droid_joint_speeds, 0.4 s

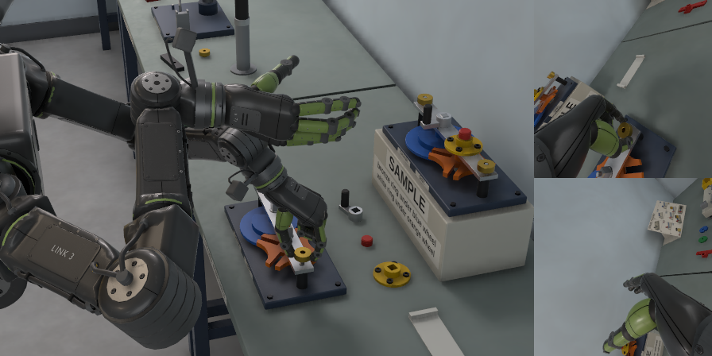R joints 103 61 -69 137 -147 93 -5, 489 -225 482, 90 44 4, 43 -88 -21, 96, tips 15 -12 123, 21 106 124, 4 106 125, -13 107 122, -28 104 102. L joints 57 5 -60 91 32 -83 36, 509 -89 91, 0 0 -100, -87 50 0, 13, tips 14 -28 124, 15 -67 125, 6 -45 63, -10 -43 56, -22 -42 51. Torso joints 409. Base. Camera 143 -1241 1027, 22 81 -54, 96 -26 -1

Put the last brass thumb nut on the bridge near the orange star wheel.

[0.00, 0.00, 0.00, 0.00, 0.00, 0.00, 0.00, 0.00, 0.000, 0.000, 0.000, 0.000, 0.000, 0.000, 0.000, 0.000, 0.000, 0.000, 0.000, 0.000, 0.000, 0.000, 0.000, -0.03, 0.01, -0.02, -0.02, -0.02, 0.04, 0.00, 1.00, 0.000, 0.000, 0.000, 0.000, 0.000, 0.000, 0.000, 0.000, 0.000, 0.000, 0.000, 0.000, 0.000, 0.000, 0.000, 0.000, 0.000, 0.000, 0.000]
